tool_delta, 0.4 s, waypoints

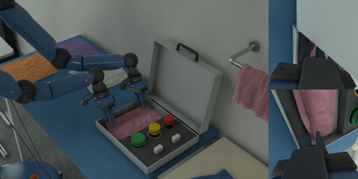R -100 1160 1264, 29 89 -35, 56 -46 -69, 18. L 47 1160 1384, 28 89 -35, 57 -45 -69, 18. Base. Camera 1198, 0 61 79, 100 0 0

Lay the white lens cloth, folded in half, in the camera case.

R485502396503500500500 L485500395503500501500 B500500500
